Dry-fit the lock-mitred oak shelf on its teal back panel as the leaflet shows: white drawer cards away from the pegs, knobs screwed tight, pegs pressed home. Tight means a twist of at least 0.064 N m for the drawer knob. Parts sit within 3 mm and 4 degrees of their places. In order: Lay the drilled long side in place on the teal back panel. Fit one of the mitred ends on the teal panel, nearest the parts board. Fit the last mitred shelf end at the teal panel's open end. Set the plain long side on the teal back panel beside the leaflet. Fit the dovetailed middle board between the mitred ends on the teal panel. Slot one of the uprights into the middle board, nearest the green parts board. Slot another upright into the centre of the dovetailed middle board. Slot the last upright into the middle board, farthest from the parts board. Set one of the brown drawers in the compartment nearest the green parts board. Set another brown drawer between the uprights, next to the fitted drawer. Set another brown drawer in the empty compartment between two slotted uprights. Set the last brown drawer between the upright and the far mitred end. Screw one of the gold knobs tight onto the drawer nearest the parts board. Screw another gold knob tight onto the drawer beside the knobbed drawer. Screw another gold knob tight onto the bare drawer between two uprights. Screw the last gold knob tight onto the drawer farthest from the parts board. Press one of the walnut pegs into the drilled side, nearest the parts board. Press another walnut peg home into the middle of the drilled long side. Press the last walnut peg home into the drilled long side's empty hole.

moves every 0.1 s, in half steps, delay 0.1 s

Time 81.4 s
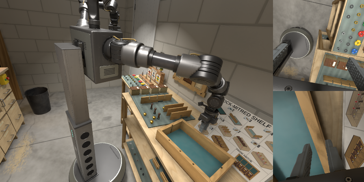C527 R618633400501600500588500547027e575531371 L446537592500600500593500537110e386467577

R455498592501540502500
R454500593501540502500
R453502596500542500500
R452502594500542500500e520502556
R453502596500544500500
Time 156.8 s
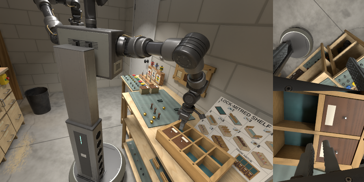C527 R585632400500600499441500420018e557515372 L363537575500600500557500582110e321467530

R511500625500512500500e566526557
R508500624500512500500e566530564
R507500623500512500500e566526571
R505502624500514500500e565532579
R502500626500514500500
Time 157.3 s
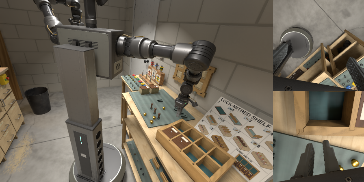C527 R588632430500600499433499426018e573522387 L363537575500600500557500582110e321467530

R498502624500512500500
R495500623500512500500
R494502624502514499500
R491500624502514499500
R487500621500512500500
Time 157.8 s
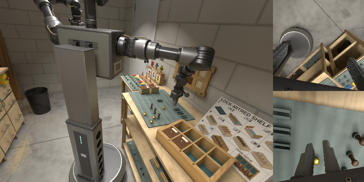C527 R587632461500600499425500434018e587528411 L363537575500600500557500582110e321467530

R484500624500512500500
R482502622500512500500
R480500621500514500500
R477500621500514500500e509512622
R474500620500512500500e500510620
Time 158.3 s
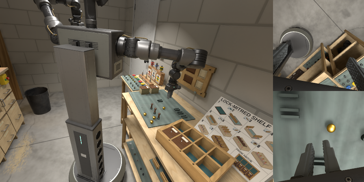C527 R584632491500600500418500443018e594535438 L363537575500600500557500582110e321467530

R472500621502512499500e493508620
R469502619500512500500
R466500619500512500500
R463500618500512500500
R460500617502512499500
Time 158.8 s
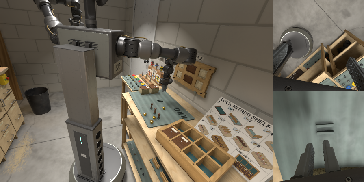C527 R576633520500600499412500452018e591537468 L363537575500600500557500582110e321467530

R461500615502512499500
R460502610500512500500
R460504606500512500500
R463508592500510500500
R465512578502508499500
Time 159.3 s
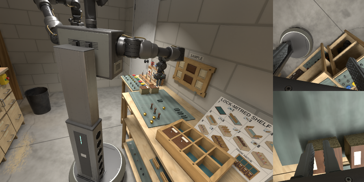C527 R567633548500600499408500461018e580541494 L363537576500600500557500582110e321467530

R474522558502506499500
R482526538502504499500
R493520519
hold
hold
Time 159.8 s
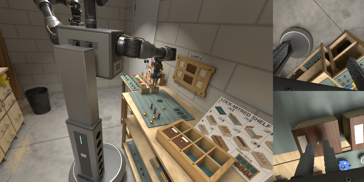C527 R561638561500600499406500466018e571545507 L363537576500600500557500582110e321467530

hold
hold
hold
R500510500e498498504
R502520499
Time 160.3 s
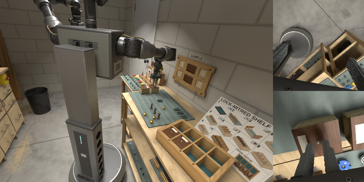C527 R561638561500600500406500466018e571545507 L363537576500600500557500582110e321467530

R501524497
R500520500
R500512500
R500504500
hold
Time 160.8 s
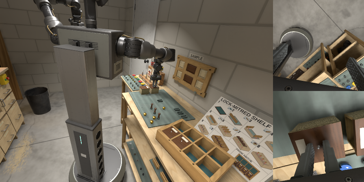C527 R561642561500600500406500466018e570546507 L363537576500600500557500582110e321467530

hold
R500500500500500500483
hold
hold
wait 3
R500490500
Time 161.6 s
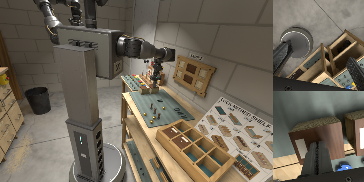C527 R561642561500600500406500466004e570546507 L363537575500600500557500582110e321467530

R500472500
R502446499
R502428492
R508424476e528440474
R518434447500498500500e541428456
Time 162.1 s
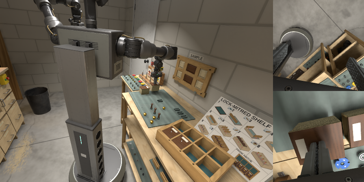C527 R561634560500600500406500466004e572542506 L363537576500600500557500582110e321467530

R530452418e553440431
R534470399499496503500
R537482389498496501500
R538488384498496501500
R535492383500496500500
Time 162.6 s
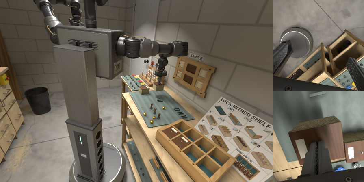C527 R569623538500600500407500463004e585530488 L363537575500600500557500582110e321467530

R534494381500496500500
R532494382500496500500
R531494381498496501500
R531494381498496501500
R529494380498496501500
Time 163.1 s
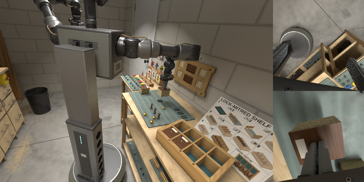C527 R577621510500600500408500460004e593530459 L363537576500600500557500582110e321467530

R527494381500496500500
R526494380500496500500
R524494381500496500500
R523494379500496500500
R521494380500496500500
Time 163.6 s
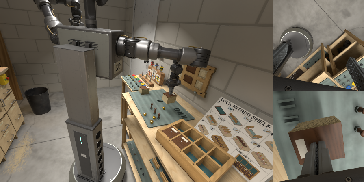C527 R584620481500600500410500457004e593531427 L363537575500600500557500582110e321467530

R520496379498496501500
R517496381497496499500e454470394 Le501500502
R516494379499496498500e448448403
R518492378499496498500
R516492379500496500500
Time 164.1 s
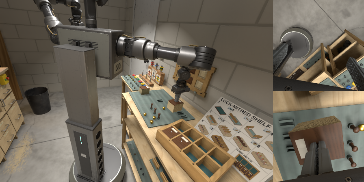C527 R589619451500600500411500454004e582526399 L364537575500600500557500582110e321467530

R513494379500496500500
R512494377500496500500e428480420
R509494376500496500500e425482427
R509494379500496500500e428482435
R508492377499496498500e433480446
